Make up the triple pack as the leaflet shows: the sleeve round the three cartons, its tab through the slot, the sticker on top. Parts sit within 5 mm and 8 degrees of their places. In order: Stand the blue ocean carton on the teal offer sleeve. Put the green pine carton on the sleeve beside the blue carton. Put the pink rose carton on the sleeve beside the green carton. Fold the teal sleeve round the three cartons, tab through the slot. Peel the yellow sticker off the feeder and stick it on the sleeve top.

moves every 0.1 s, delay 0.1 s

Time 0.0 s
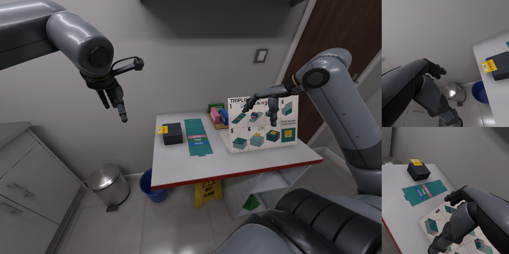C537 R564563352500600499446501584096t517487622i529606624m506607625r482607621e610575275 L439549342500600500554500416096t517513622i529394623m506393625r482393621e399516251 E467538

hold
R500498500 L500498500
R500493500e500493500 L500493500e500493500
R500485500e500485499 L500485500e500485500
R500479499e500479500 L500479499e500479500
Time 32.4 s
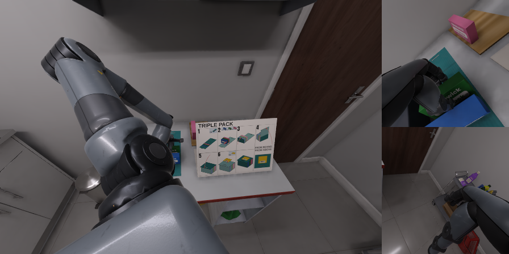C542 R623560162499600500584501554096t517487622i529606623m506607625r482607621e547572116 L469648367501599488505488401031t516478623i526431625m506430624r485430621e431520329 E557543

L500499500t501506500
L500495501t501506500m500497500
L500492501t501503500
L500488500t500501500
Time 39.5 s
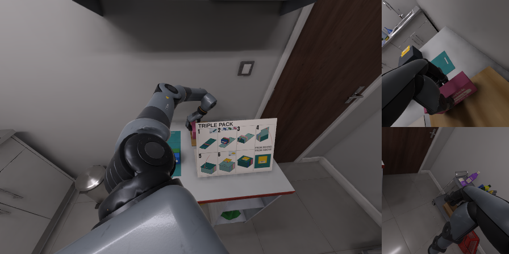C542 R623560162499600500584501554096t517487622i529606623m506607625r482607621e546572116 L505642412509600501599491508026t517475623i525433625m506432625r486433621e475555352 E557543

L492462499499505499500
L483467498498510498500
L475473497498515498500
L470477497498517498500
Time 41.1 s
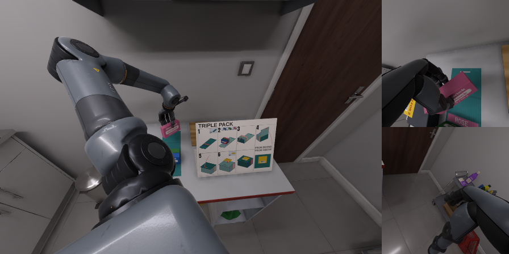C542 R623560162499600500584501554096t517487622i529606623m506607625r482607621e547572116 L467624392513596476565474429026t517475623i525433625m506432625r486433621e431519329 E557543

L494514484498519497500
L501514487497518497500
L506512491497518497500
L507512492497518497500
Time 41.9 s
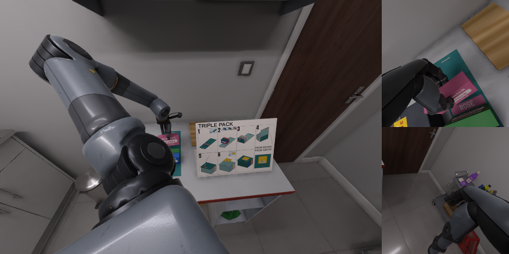C542 R623560162499600500584501554096t517487622i529606623m506607625r482607621e547572116 L466636380504593464515464408026t517475623i525433625m506432625r486433621e429519326 E557543

L502519492499505499500
L501515494
L500509496
hold
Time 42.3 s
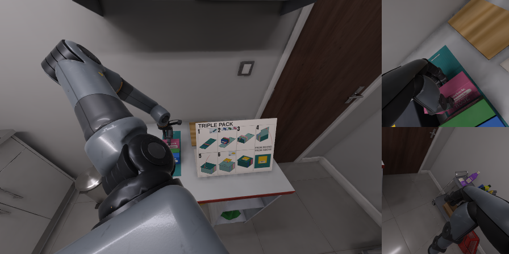C542 R623560162499600500584501554096t517487622i529606623m506607625r482607621e546572116 L467643377502593462505462408026t517475623i525433625m506432625r486433621e430521330 E557543

Lt500492499m500503499r500502499
hold
hold
L501500499
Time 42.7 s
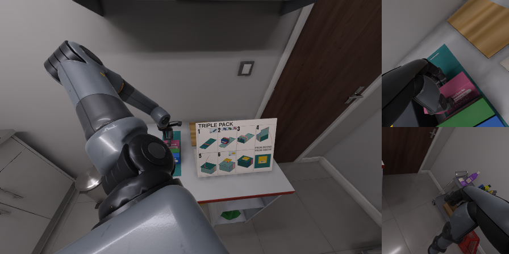C542 R623560162499600500584501554096t517487622i529606623m506607625r482607621e547573116 L467644376502593462505462408026t516476624i525433625m506433624r486433621e431522330 E557543

L501501497501501500500
L501502495
L501503494501501500500
L500504495
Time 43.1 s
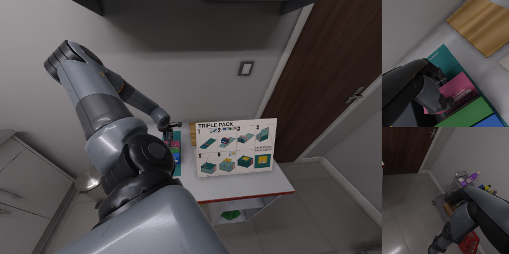C542 R623560162499600500584501554096t517487622i529606623m506607625r482607621e547573116 L467645375502593463505463407026t516476624i525433625m506433624r486433621e431521330 E557543

L500504497
L500503498
hold
L500501500
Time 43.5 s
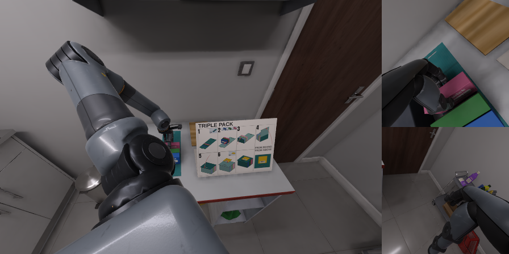C542 R623560162499600500584501554096t517487622i529606623m506607625r482607621e547572116 L468646374502593464504464407026t516476624i525433625m506433624r486433621e431522331 E557543

hold
hold
hold
L500501500t501495499i500503499m500501499r500501500
L500502500t500499500i500500501m500500501r500500501
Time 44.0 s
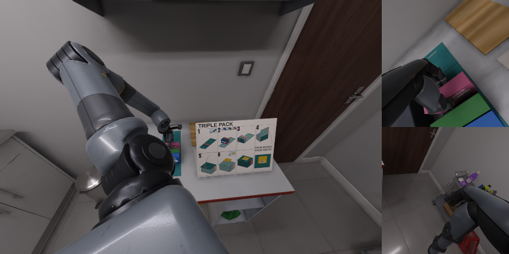C542 R623560162499600500584501554096t517487622i529606623m506607625r482607621e547573116 L468647374502593464504464407026t516476624i525433625m506433624r486434621e431522331 E557543

Lt500501500i500499500m500499500r500499500
L500502500t500501500i500498500m500498500r500498500
Lt500502500i500498500m500497500r500497499
Lt500503500i500497500m500497500r500497500
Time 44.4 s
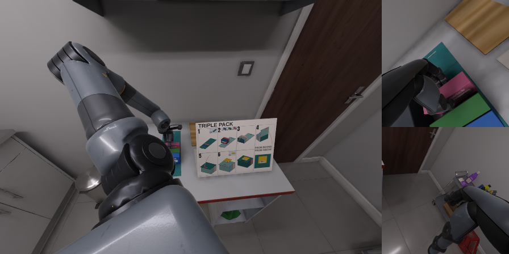C542 R623560162499600500584501554096t517487622i529606623m506607625r482607621e547573116 L468647374502593464504464407029t516478624i525432625m506432624r486433621e431522331 E557543

Lt500504500i501494500m500495500r499494500
L500498501
L500496501t501501500i500497500
L500493501
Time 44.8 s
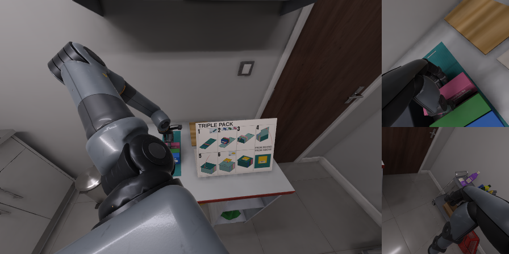C542 R623560162499600500584501554096t517487622i529606623m506607625r482607621e547573116 L468647374502593464504464407038t516481624i526426625m506427624r485427621e431522331 E557543

L500490500
L500486500
L500481500
L500477499t500499500e489492484
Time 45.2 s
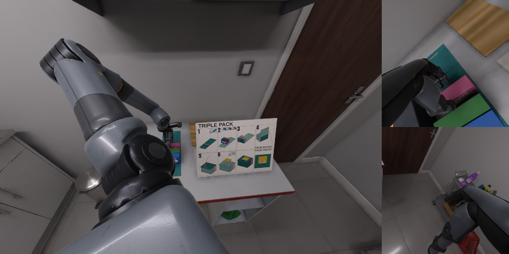C542 R623560162499600500584501554096t517487622i529606623m506607625r482607621e547572116 L468643374502593464504464407039t517482624i526426625m506426624r485426621e430520328 E557543

L500480499e490493485
L500485498
L500492499
hold
